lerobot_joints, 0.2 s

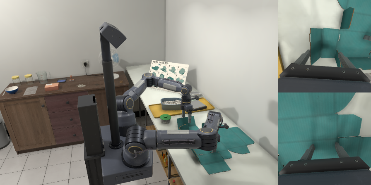R joints 18 79 59 74 -83 79 53, 568 -81 15, 1 0 -100, -2 -100 0, 70. L joints 40 68 71 91 -75 80 44, 515 177 82, 0 -15 -99, -2 -99 15, 96. Torso joints 579. Base. Camera -96 -1046 935, 19 88 -43, 97 -23 -4
{"right_j1.pos": 18.3, "right_j2.pos": 78.9, "right_j3.pos": 58.7, "right_j4.pos": 73.5, "right_j5.pos": -82.7, "right_j6.pos": 79.3, "right_j7.pos": 52.9, "right_grip.pos": 64, "left_j1.pos": 40.0, "left_j2.pos": 67.5, "left_j3.pos": 71.2, "left_j4.pos": 91.0, "left_j5.pos": -75.0, "left_j6.pos": 80.4, "left_j7.pos": 44.2, "left_grip.pos": 87, "t1.pos": 578.9, "forward.pos": 0.0, "left.pos": 0.0, "turn_left.pos": 0.0}

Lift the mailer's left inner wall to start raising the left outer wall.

{"right_j1.pos": 18.4, "right_j2.pos": 79.6, "right_j3.pos": 58.1, "right_j4.pos": 73.5, "right_j5.pos": -82.9, "right_j6.pos": 78.7, "right_j7.pos": 53.1, "right_grip.pos": 63, "left_j1.pos": 48.3, "left_j2.pos": 68.8, "left_j3.pos": 75.4, "left_j4.pos": 89.5, "left_j5.pos": -71.7, "left_j6.pos": 79.5, "left_j7.pos": 35.3, "left_grip.pos": 51, "t1.pos": 575.6, "forward.pos": 0.0, "left.pos": 0.1, "turn_left.pos": 0.0}
